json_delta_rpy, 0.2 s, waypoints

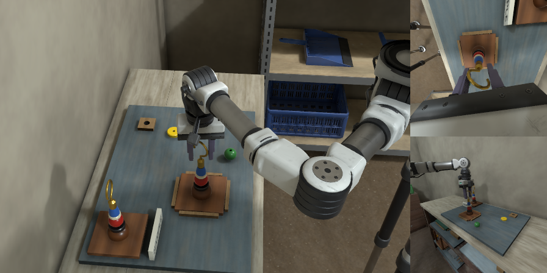R 665 135 177, 1 0 -100, 93 37 0, 38. Base. Camera 375 946 1045, 24 -69 -68, -95 -32 -1

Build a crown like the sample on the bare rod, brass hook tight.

{"arm": {"position": {"x": 0.0, "y": 0.0, "z": 0.1}, "rotation": {"roll": 0.0, "pitch": 0.0, "yaw": -0.5}, "grip": 0.00}, "base": {"forward": 0.0, "left": 0.1, "turn_left": 0.0}}
